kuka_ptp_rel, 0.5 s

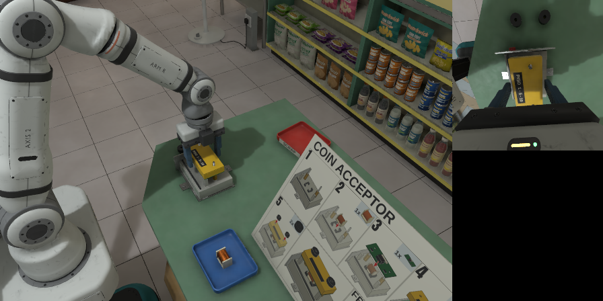R joints -6 14 122 0 43 -83, 478 42 85, 1 0 -100, 100 -2 1, 70. Torso joints 422. Base. Camera 195 -640 807, 33 64 -69, 87 -49 -4

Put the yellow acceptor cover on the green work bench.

PTP_REL {A1 0.01, A2 0.05, A3 0.02, A4 0.03, A5 -0.05, A6 0.01}
GRIP(51.4)
